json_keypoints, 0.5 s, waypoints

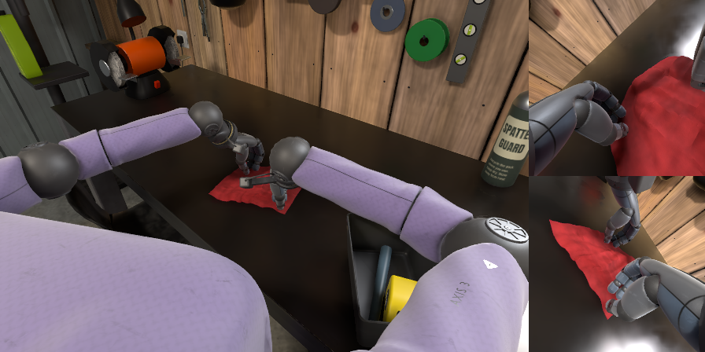R 583 -127 917, 2 0 -100, 97 26 2, 10, tips 16 27 105, 26 53 107, 7 53 107. L 691 -25 918, 2 -1 -100, -92 38 -2, 10, tips 17 -27 105, 26 -53 107, 7 -53 107. Camera 59 -247 1382, 77 22 -59, 25 -97 -4
{"right": {"points": [580.7, -127.1, 1037.3, 568.1, -130.8, 917.1, 597.3, -123.0, 917.6], "thumb": [16.4, 27.2, 105.1], "index": [26.3, 53.1, 106.8], "middle": [7.2, 53.1, 106.8]}, "left": {"points": [688.6, -23.8, 1037.7, 677.2, -19.3, 917.4, 704.6, -30.7, 918.0], "thumb": [16.9, -27.5, 105.1], "index": [26.3, -52.8, 106.5], "middle": [7.2, -52.8, 106.5]}}

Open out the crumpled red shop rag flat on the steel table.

{"right": {"points": [580.8, -126.7, 1033.5, 568.2, -130.4, 913.3, 597.4, -122.6, 913.8], "thumb": [16.4, 27.1, 106.1], "index": [26.3, 53.9, 106.5], "middle": [7.2, 53.6, 106.7]}, "left": {"points": [688.7, -23.4, 1034.0, 677.0, -18.8, 913.7, 705.0, -30.4, 914.3], "thumb": [17.0, -27.3, 105.1], "index": [26.3, -53.5, 106.4], "middle": [7.2, -53.1, 106.6]}}
